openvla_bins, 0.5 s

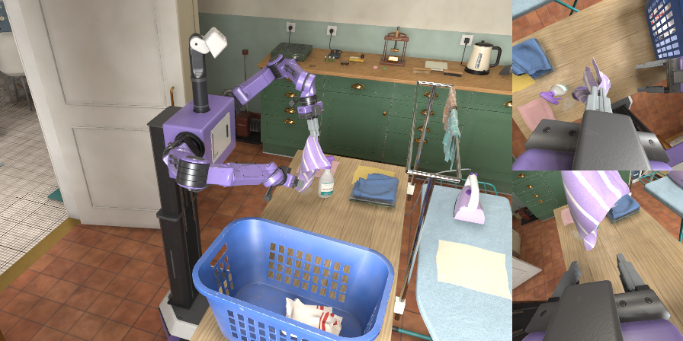R 145 42 1702, 47 13 87, 82 29 -48, 69. L 237 -150 1734, 20 94 26, -81 31 -49, 3. Base. Camera 2032, -1 -85 -53

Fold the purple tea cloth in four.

128 128 128 128 128 128 187 128 128 128 128 128 128 16 128 128 128
